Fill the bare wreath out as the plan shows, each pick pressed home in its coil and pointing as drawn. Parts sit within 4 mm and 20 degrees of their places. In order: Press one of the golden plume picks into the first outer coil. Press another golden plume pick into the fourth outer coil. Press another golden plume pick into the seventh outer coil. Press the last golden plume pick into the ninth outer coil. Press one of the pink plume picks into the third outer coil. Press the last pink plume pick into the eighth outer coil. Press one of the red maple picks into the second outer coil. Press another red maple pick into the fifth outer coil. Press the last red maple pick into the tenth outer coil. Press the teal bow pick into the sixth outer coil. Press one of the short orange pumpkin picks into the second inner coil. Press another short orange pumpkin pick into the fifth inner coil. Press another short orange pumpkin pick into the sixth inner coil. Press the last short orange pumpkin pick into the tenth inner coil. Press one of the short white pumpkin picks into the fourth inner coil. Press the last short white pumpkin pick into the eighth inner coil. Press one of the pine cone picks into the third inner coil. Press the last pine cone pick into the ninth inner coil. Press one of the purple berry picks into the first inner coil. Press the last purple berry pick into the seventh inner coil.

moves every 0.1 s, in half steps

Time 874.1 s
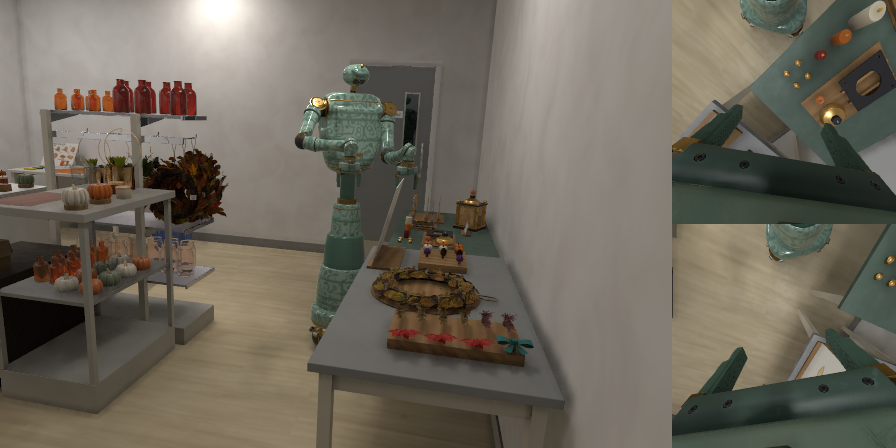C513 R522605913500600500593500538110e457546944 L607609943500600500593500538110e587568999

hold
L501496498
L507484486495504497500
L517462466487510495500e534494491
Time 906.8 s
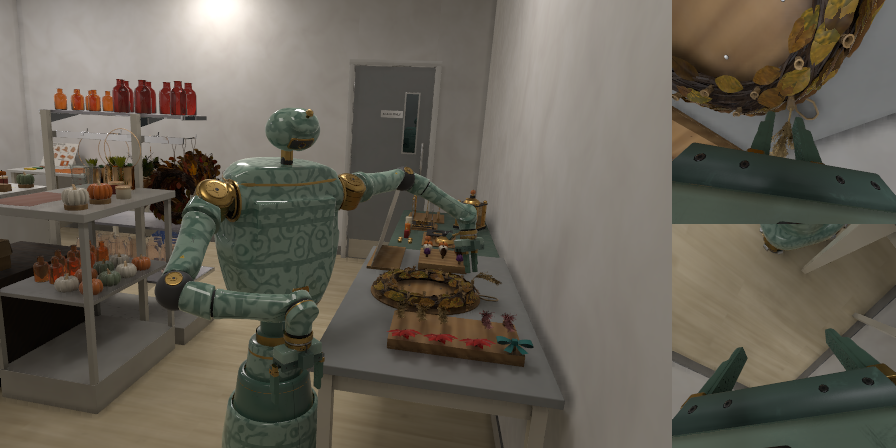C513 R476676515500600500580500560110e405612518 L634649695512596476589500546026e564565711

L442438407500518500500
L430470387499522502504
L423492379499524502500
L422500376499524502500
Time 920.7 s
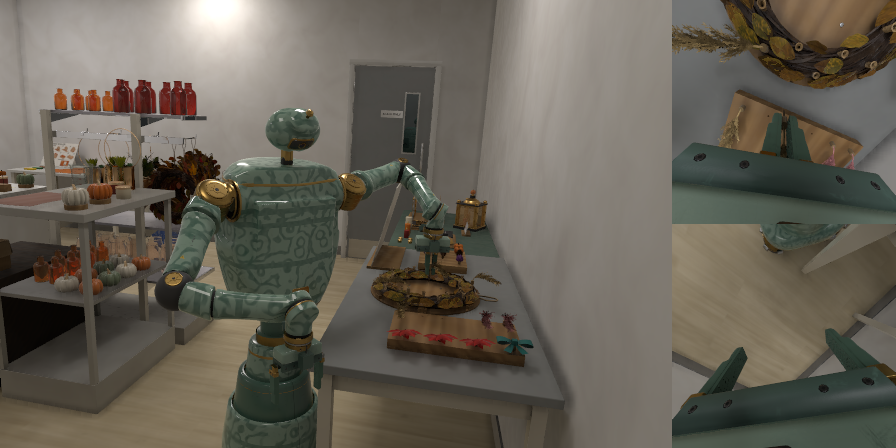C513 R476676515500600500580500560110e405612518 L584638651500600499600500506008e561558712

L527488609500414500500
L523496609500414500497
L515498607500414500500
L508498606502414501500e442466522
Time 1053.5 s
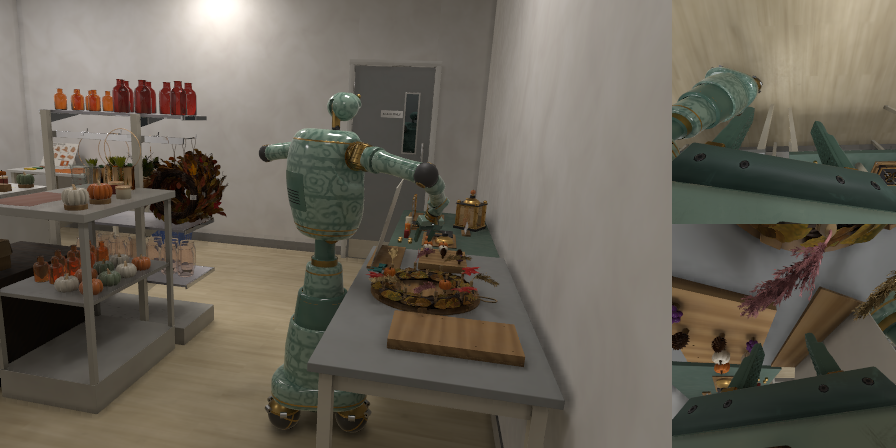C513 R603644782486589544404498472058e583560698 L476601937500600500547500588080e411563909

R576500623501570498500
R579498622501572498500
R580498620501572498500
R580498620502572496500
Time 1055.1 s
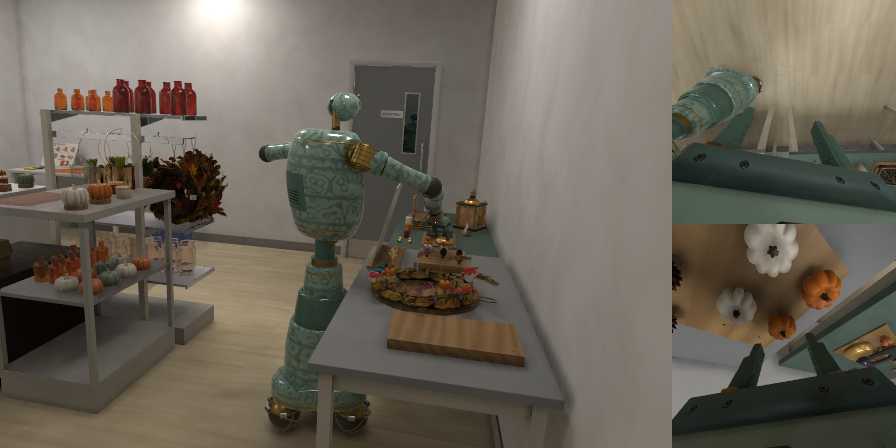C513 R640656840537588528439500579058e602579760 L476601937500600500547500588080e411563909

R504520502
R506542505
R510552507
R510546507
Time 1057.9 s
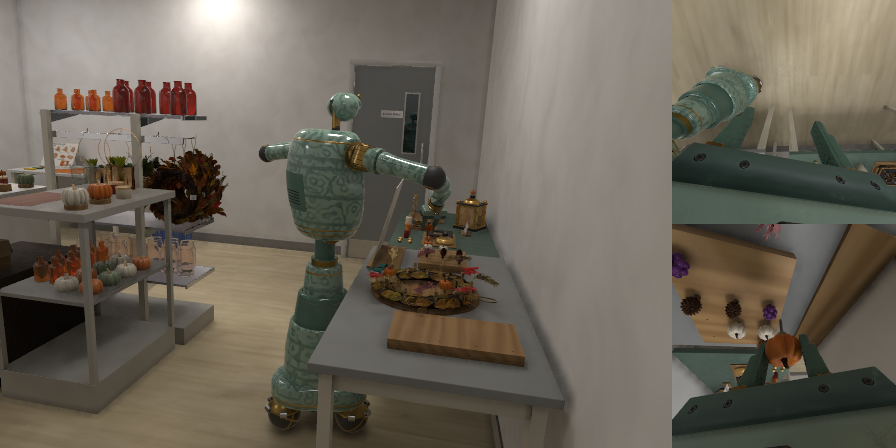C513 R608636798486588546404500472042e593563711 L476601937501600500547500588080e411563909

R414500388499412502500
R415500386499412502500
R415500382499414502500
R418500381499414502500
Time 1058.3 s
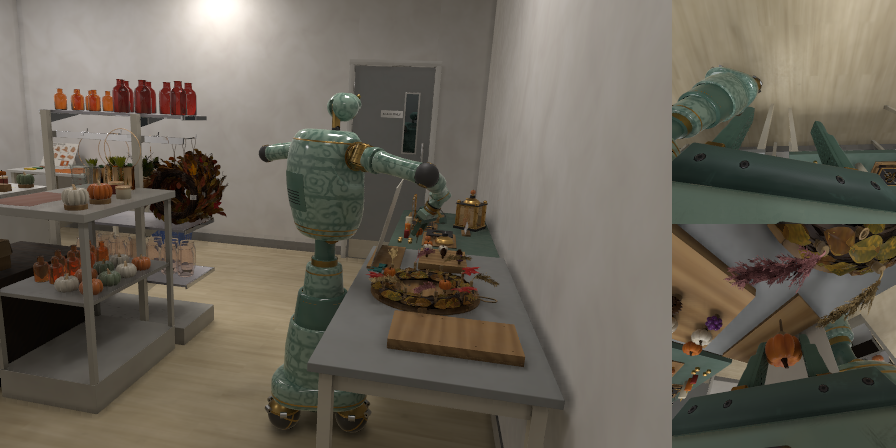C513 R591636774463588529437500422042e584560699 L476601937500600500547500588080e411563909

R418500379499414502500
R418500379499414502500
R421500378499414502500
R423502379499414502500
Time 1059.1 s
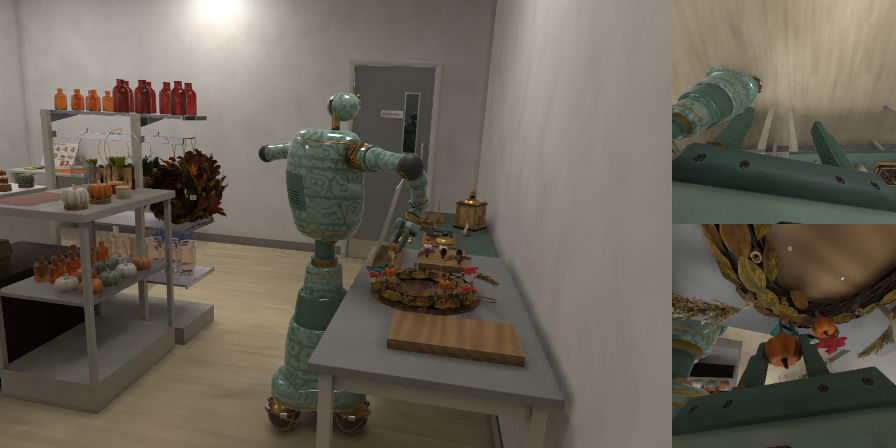C513 R562644728457588479544500410042e566552686 L476601937501600500547500588080e411563909

R484566469498478499500
R496538491500492500500
hold
R498500499
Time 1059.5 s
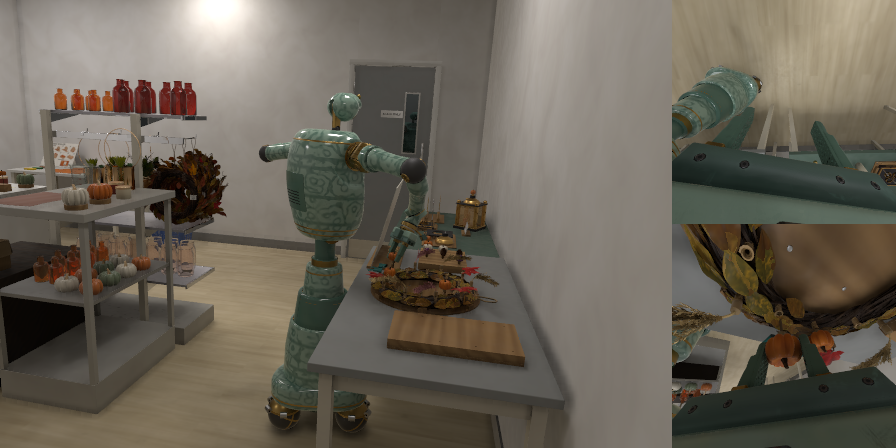C513 R561651726458588476550500413042e569555687 L476601937500600500547500588080e411563909

hold
R500500500
R502504501
R500508500
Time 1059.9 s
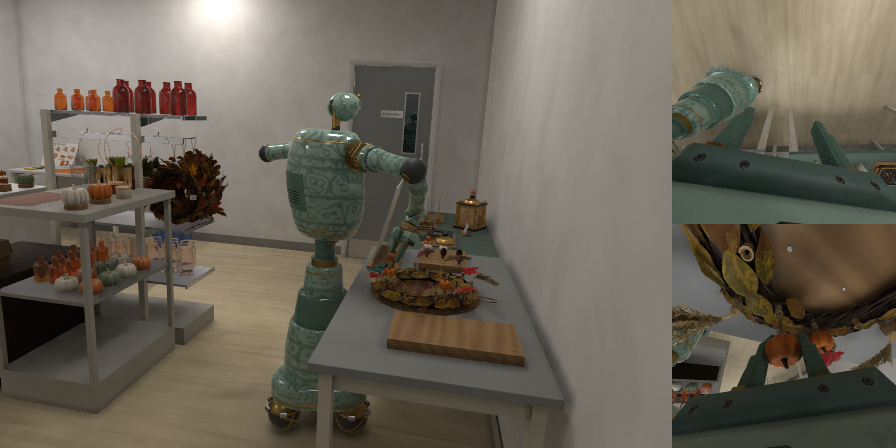C513 R561652726458588476550500413042e569555687 L476601937500600500547500588080e411563909

R498512499
R498512499
R500512500
R502510501
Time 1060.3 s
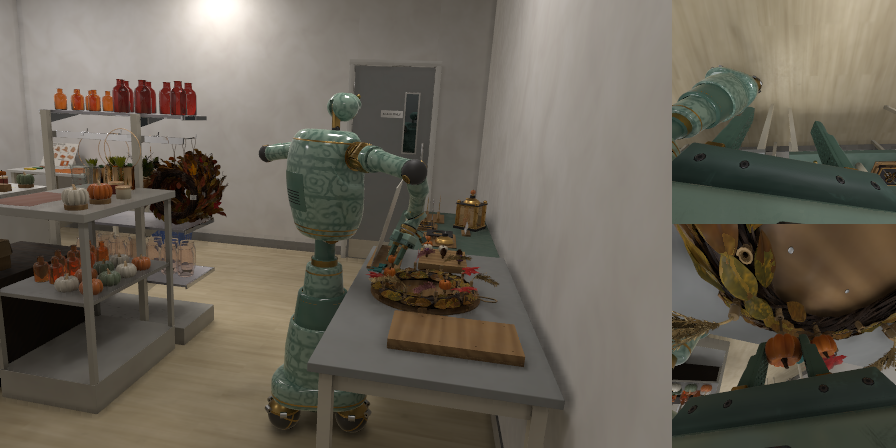C513 R560654726458588476550500413042e570556688 L476601937500600500547500588080e411563909

R500510500
R500512500
R500512500
R500512500
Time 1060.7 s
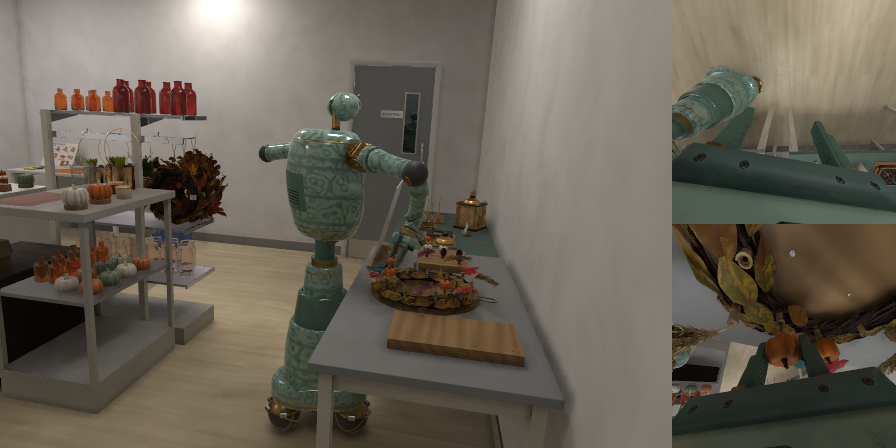C513 R560657726458588476550500413042e571558689 L476601937500600500547500588080e411563909

R500510500
R500510500
R500512500
R500514500
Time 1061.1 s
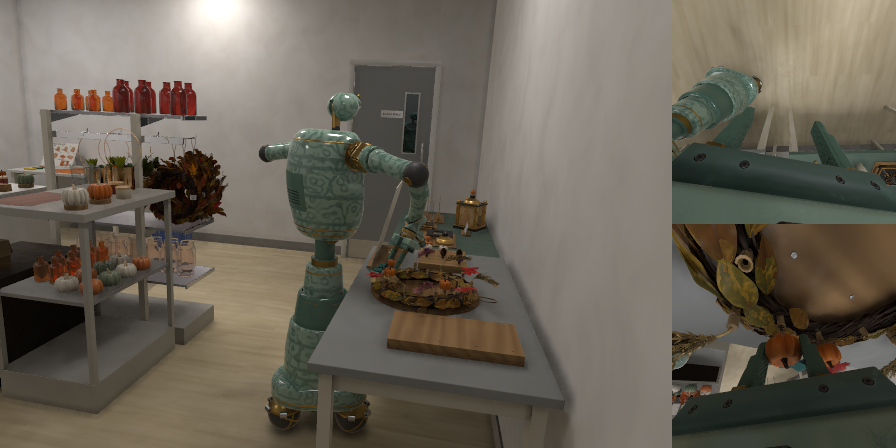C513 R560658726457587476550501413042e572559690 L476601937500600500547500588080e411563909

R500518500
R501500498
hold
R498492499
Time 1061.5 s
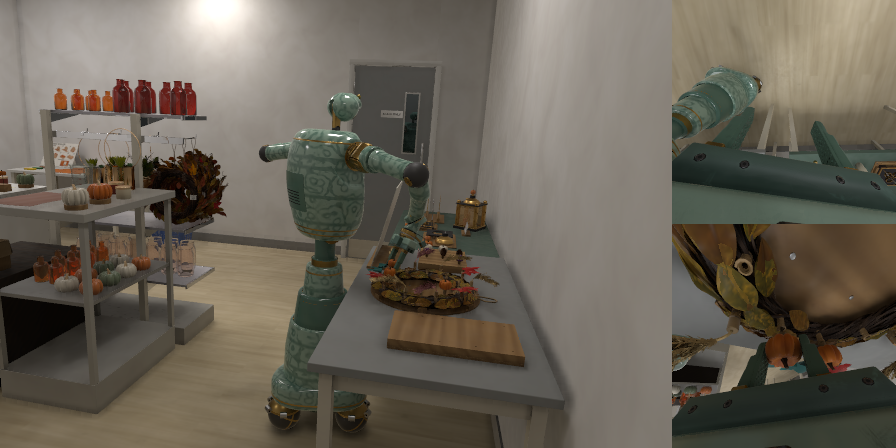C513 R561659725458588476550500413042e572559689 L476601937500600500547500588080e411563909

hold
hold
hold
R500496500
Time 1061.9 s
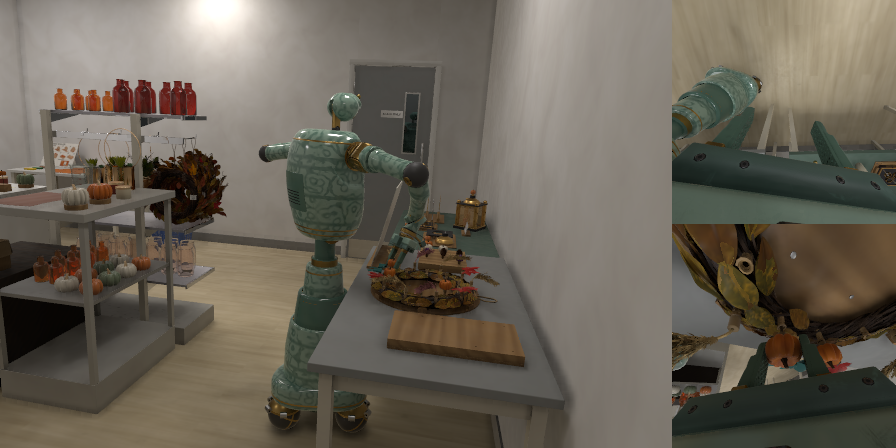C513 R560658726458588476550500413042e572559689 L476601937500600500547500588080e411563909

R500492500
hold
hold
hold
R500492500
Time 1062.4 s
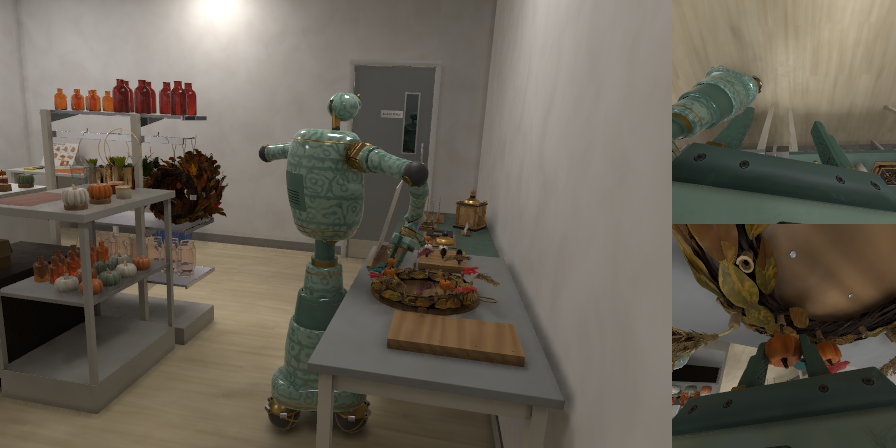C513 R560657726458588476550500413042e571558689 L476601937500600500547500588080e411563909

R500484500
R500478500
R498476499
R498480499
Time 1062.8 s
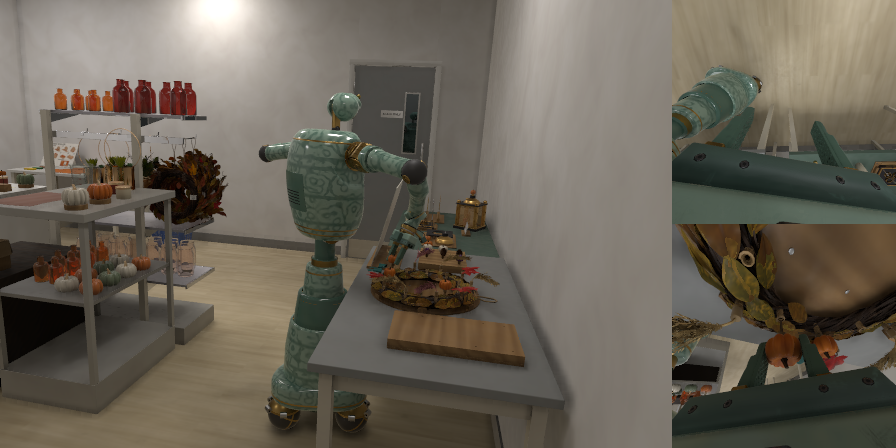C513 R560653726458588476550500413042e570556688 L476601937500600500547500588080e411563909

R499484497
hold
hold
hold
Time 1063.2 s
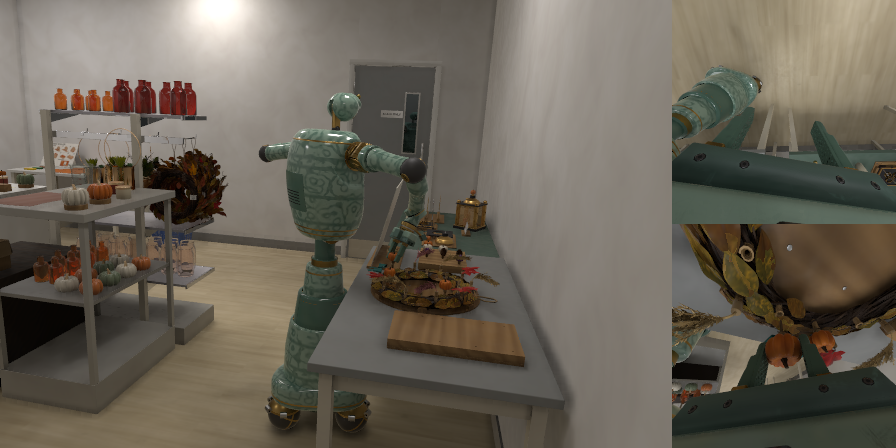C513 R560651726458588476550500413042e569555687 L476601937500600500547500588080e411563909

R499498502500530500500
R498496504500560500500
R500498504500572500500
R500502504500566500500
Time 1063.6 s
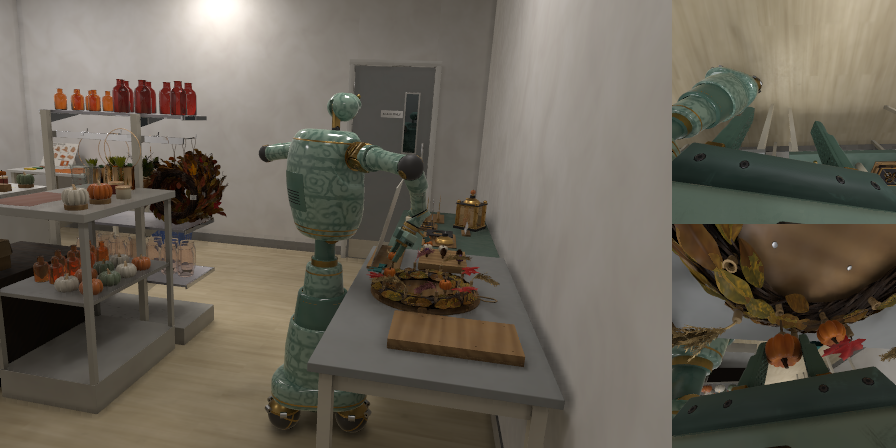C513 R560651726453588491518500402042e565551685 L476601937500600500547500588080e411563909

R501502503500542500500
R502500501500516500500
hold
hold
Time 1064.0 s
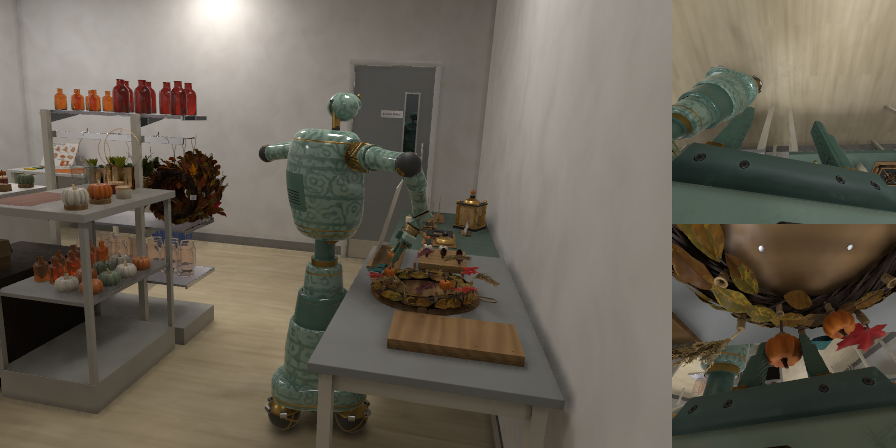C513 R560651727452588500499499400042e563549684 L476601937500600500547500588080e411563909

R500502500
R498506499
R496510498
R498512499
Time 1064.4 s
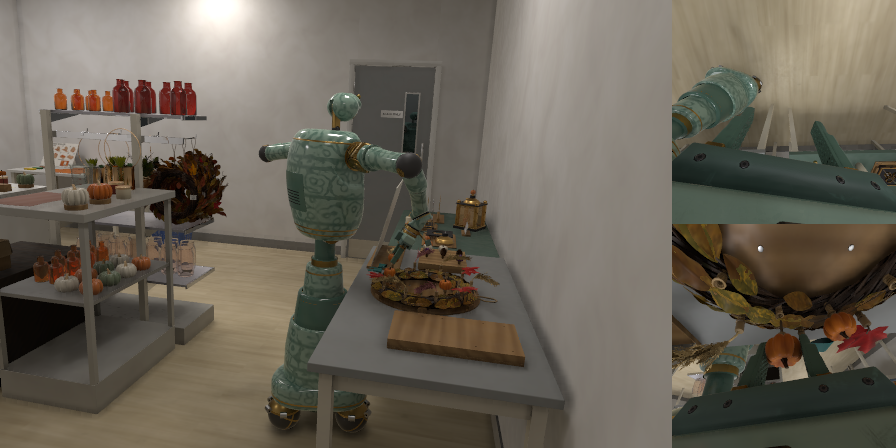C513 R560653726452588500499499400042e564550684 L476601937500600500547500588080e411563909

R500512500
R500512500
R498512499
R498510499
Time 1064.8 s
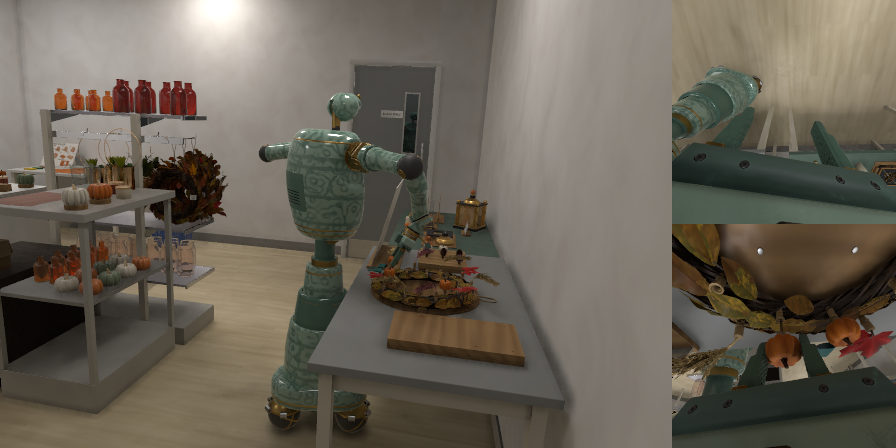C513 R560656726452588500500499400042e565552685 L476601937500600500547500588080e411563909

R500510500
R500512500
R500512500
R500512500
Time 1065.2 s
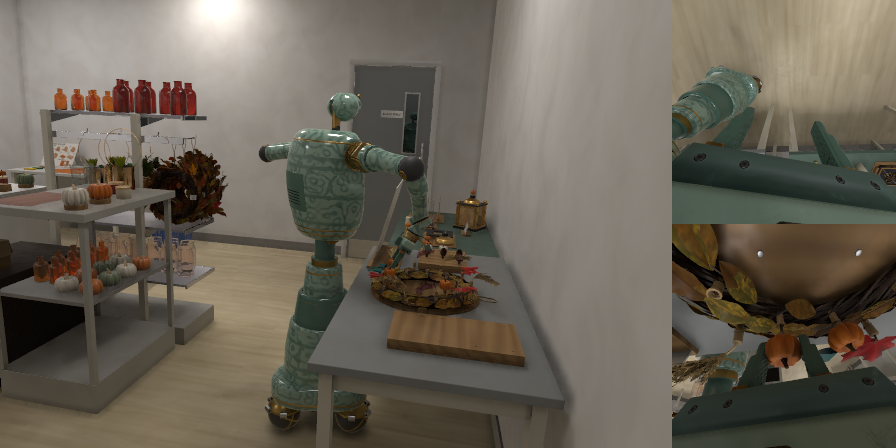C513 R560658726452588500500499400042e567553686 L476601937500600500547500588080e411563909

R500512500
R500512500
R500510500
R500510500
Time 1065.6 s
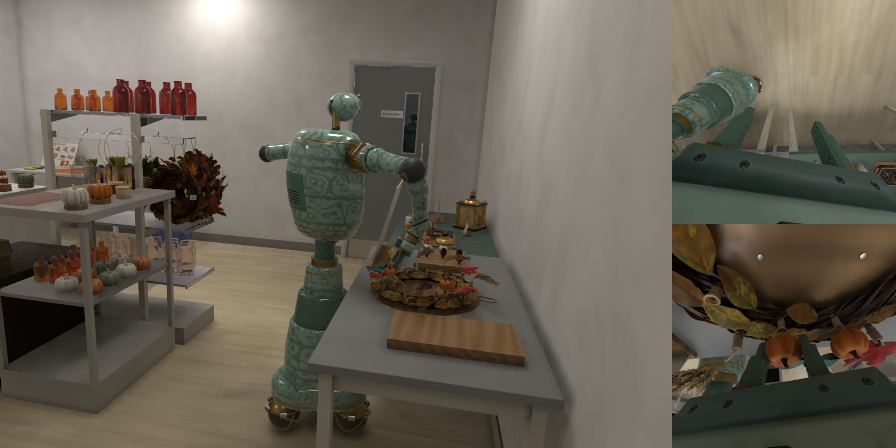C513 R560660726452588500500499400042e568555687 L476601937500600500547500588080e411563909

R498512499
R500512500
R500514500
R500500500500500500500
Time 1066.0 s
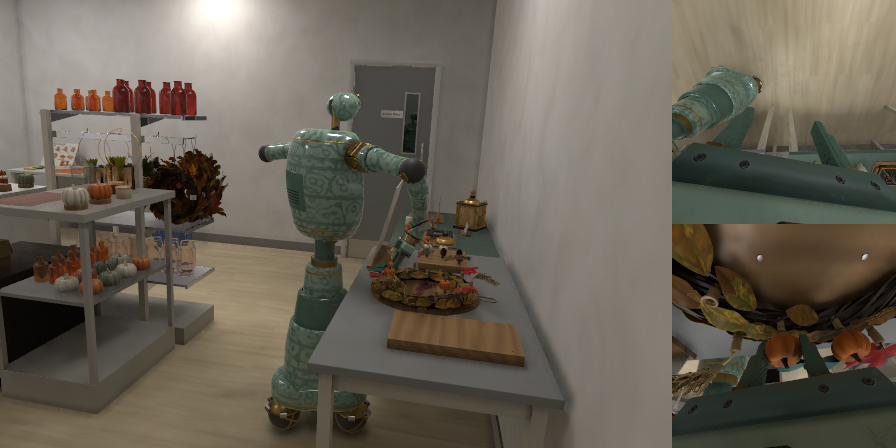C513 R560661726452588500500499400042e569555687 L476601937501600500547500588080e411563909

hold
hold
hold
hold
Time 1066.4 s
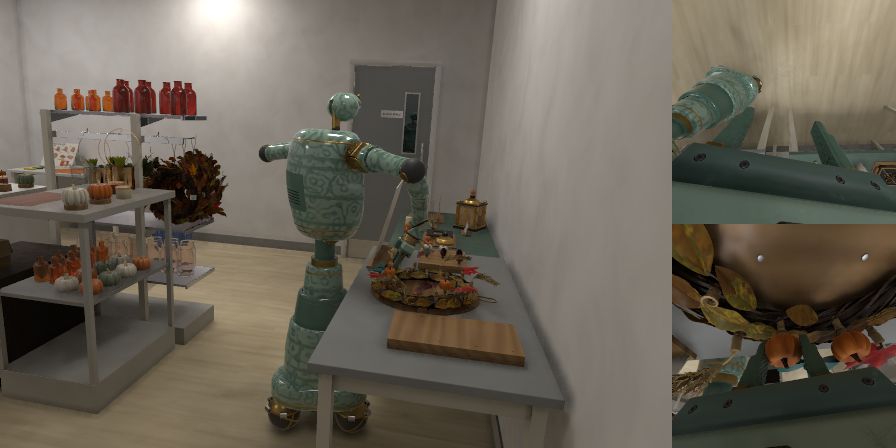C513 R560661726452588500500500400042e568555687 L476601937500600500547500588080e411563909

hold
hold
R500496500
R500492500
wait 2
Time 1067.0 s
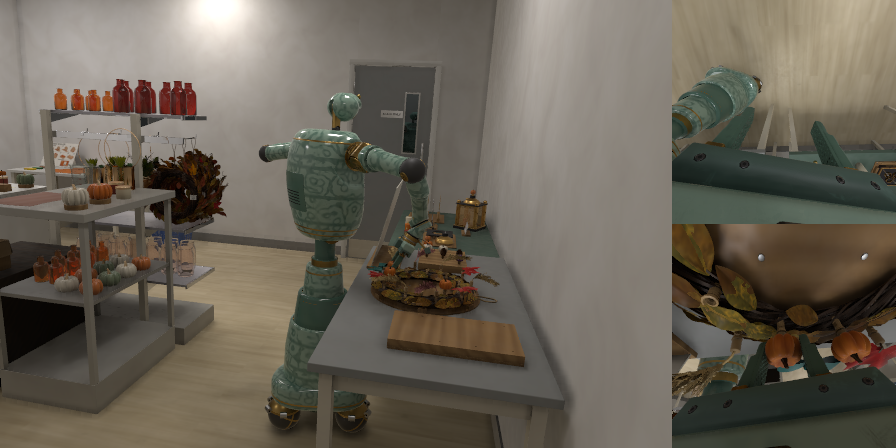C513 R560661726452588500500500400042e568555687 L476601937500600500547500588080e411563909

hold
R500498500498500499510
hold
hold
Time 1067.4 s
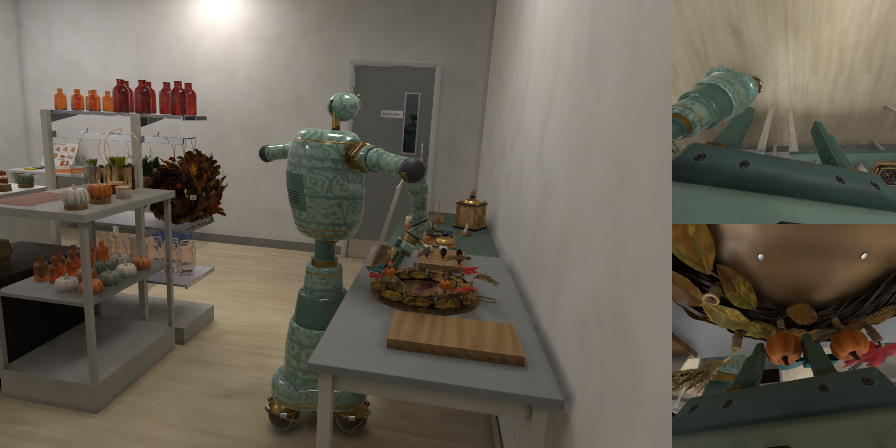C513 R560660726452588500500500400052e568554687 L476601937500600500547500588080e411563909

hold
hold
hold
R514470498
R529440504500502500500
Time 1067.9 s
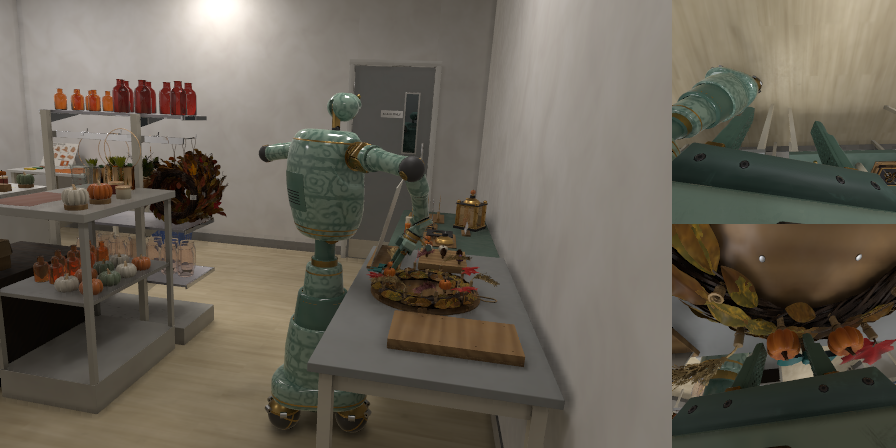C513 R562656726452588500499499400052e567553686 L476601937500600500547500588080e411563909

R542420528500512500500
R546418560499526502500
R552442595499540502500
R558476622502552501506
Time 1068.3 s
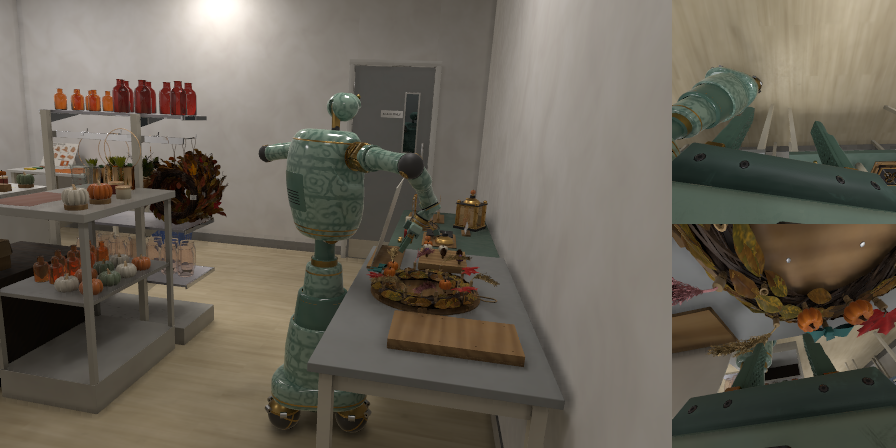C513 R572643741453588509478499402052e566550686 L476601937501600500547500588080e411563909

R561496635502556501500
R563500636500558500500
R563498636500558500500
R565498635501558498500
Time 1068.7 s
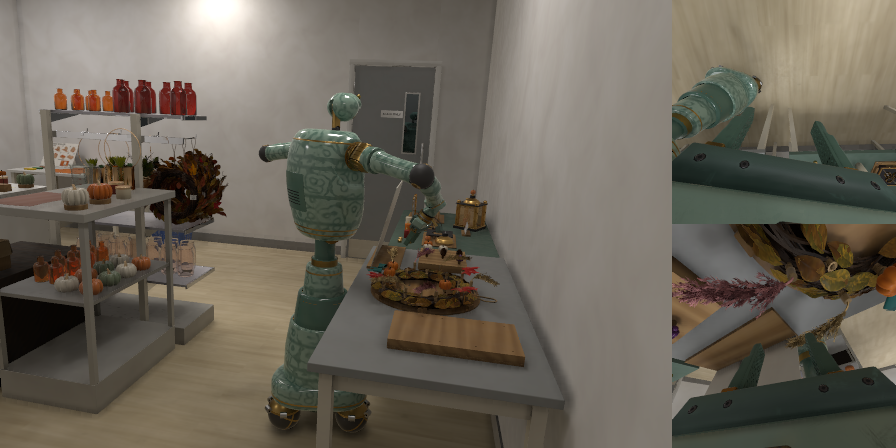C513 R585643769461588527441498419058e578560694 L476601937500600500547500588080e411563909

R565498635501558498500e558536562
R565500635503558499500
R566500633503558499500
R567500632500558500500
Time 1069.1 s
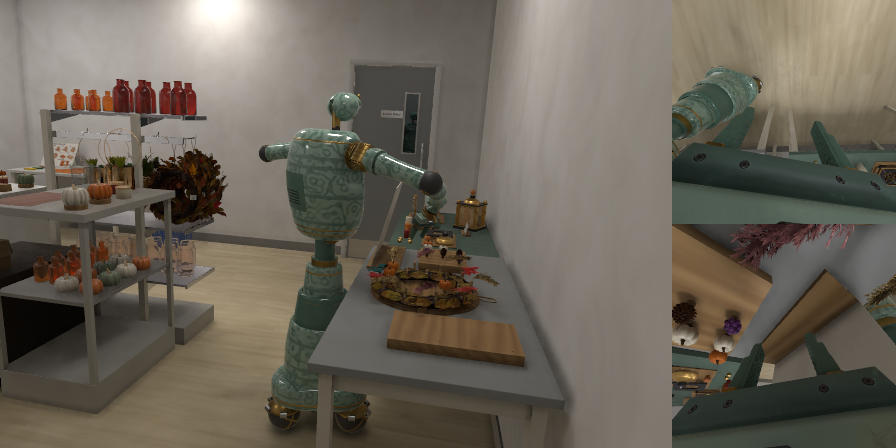C513 R598644796475588540414498449058e590568708 L476601937500600500547500588080e411563909

R568498634501560498500
R568498634501560498500
R568498630501558498500
R567502627501558498500e536516609
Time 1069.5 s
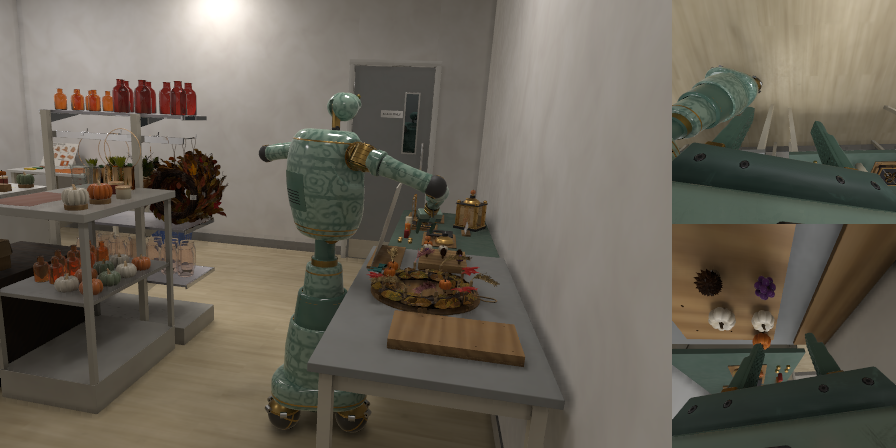C513 R612644823493588546401498488058e599574727 L476601937500600500547500588080e411563909

R564516623501556498500
R559536612501550498500
R540552575501534498500
R519558537501518498500
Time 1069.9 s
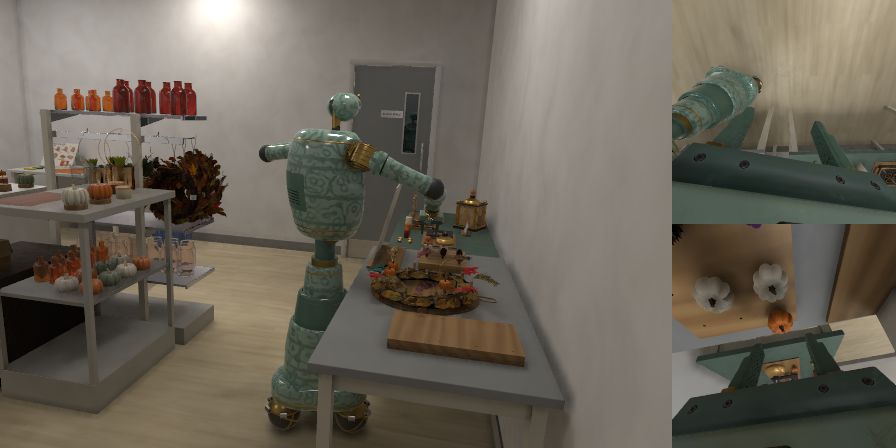C513 R622652843507588546402498518058e602580749 L476601937500600500547500588080e411563909

R508540511
hold
hold
R500500500
R499504502
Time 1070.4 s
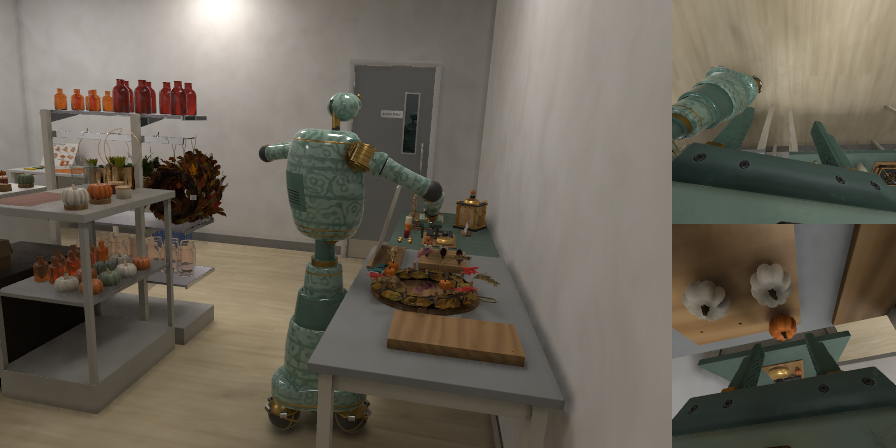C513 R623655843508588546402499520058e601582752 L476601937500600500547500588080e411563909

R501522507
R503542513499500497500
R502550517
R503544515
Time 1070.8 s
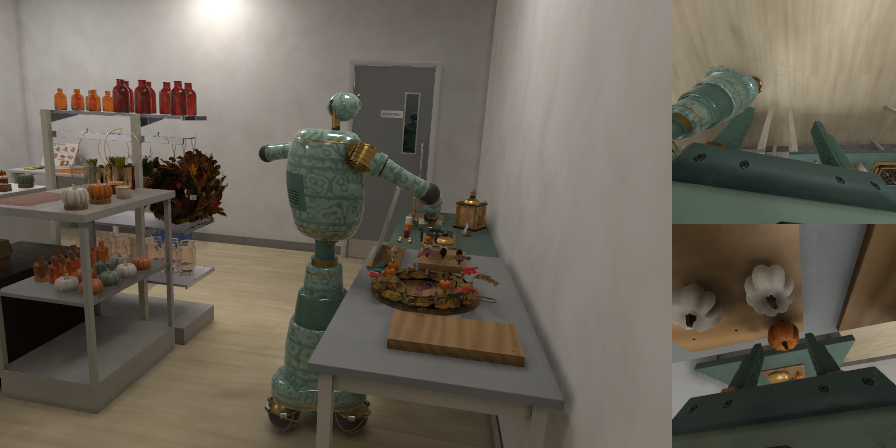C513 R623663846509588546402500519058e599586756 L476601937500600500547500588080e411563909

R503534508
R502524505
hold
hold
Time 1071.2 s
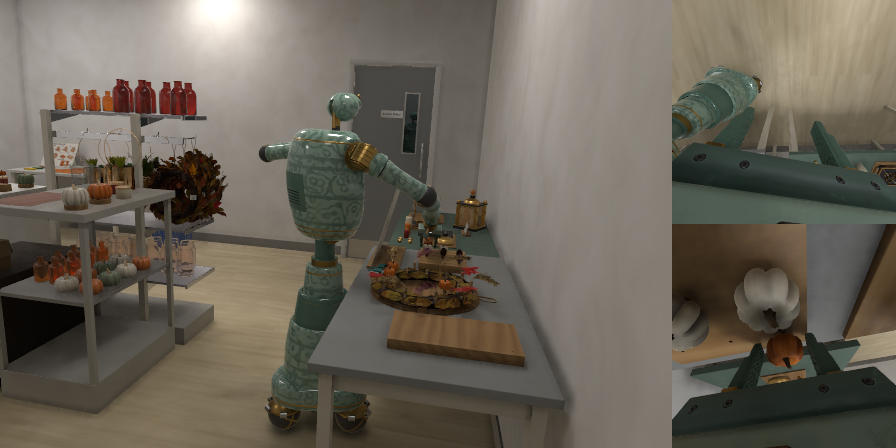C513 R624668847509588546402500519058e597589760 L476601937500600500547500588080e411563909

hold
hold
R500500500500500500478
hold
hold
